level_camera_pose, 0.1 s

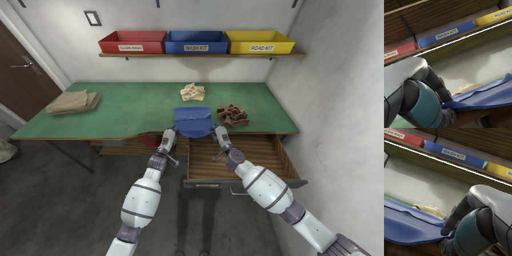R 132 644 535, -28 64 71, 0 -74 67, 6, tips 22 43 153, 30 69 155, 6 71 154. L -97 647 528, 27 57 78, 0 81 -59, 0, tips 22 -47 151, 29 -67 153, 6 -67 153. Base. Head 0 49. Camera 1464, 0 75 66, 100 0 0
R533661384472564571500426567006t500500500i500500500m500500500 L476662382527557578500581441000t500500500i500500500m500500500 B500500500 E500500

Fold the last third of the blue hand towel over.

R533661383472564571500426567000t500504500i500493499m500495500 Lt503473489i500520492m501509496
